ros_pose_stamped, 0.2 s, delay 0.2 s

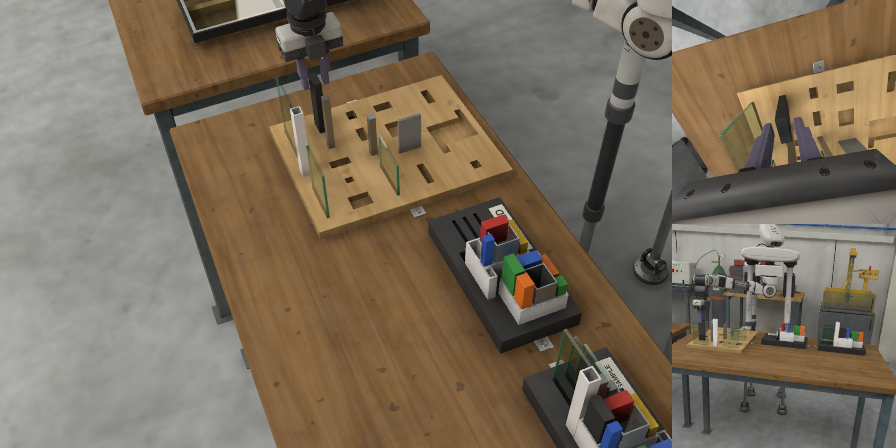R 743 -333 120, 0 -1 -100, -99 12 0, 29. Base. Camera 1192 811 1071, -25 -62 -74, -89 45 -8
pose: {position: {x: 0.7433, y: -0.3327, z: 0.1201}, orientation: {x: 0.662, y: -0.750, z: 0.002, w: 0.003}}
gripper: {position: 0.0289}
base: {forward: 0.0000, left: 0.0000, turn_left: 0.000}

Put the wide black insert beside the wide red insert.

pose: {position: {x: 0.7436, y: -0.3323, z: 0.1155}, orientation: {x: 0.662, y: -0.750, z: 0.003, w: 0.002}}
